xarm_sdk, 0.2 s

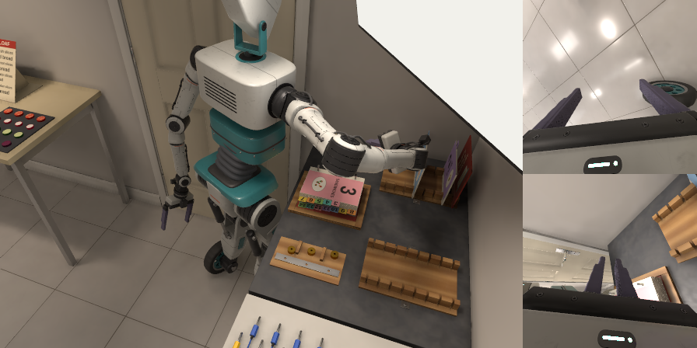R 287 -375 1022, 40 78 -48, 0 -53 -85, 22. L -181 326 393, -34 0 -94, 94 3 -34, 128. Base. Camera -710 -926 1860, 49 56 -67, 74 -67 -2
right.set_servo_cartesian([286.6, -374.8, 1021.8, -119.6, -12.4, -20.6])
right.set_gripper_position(144)
left.set_servo_cartesian([-181.0, 326.1, 393.2, -160.1, -0.6, 91.3])
left.set_gripper_position(850)
base.move(0.0, 0.0, 0.0)

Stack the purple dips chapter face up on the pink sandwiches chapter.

right.set_servo_cartesian([312.4, -398.2, 1041.8, -126.0, -15.9, -13.0])
left.set_servo_cartesian([-181.1, 326.1, 393.2, -160.1, -0.7, 91.3])
